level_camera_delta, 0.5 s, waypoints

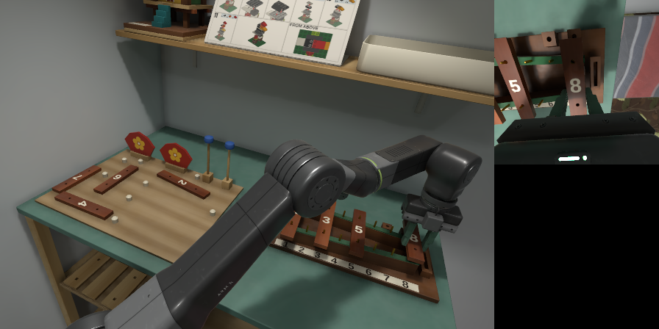R 462 509 535, 0 100 0, 93 0 -36, 33. Base. Camera 606, 5 51 86, 100 -9 0

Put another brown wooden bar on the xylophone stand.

R501512500500500500490 B500500500
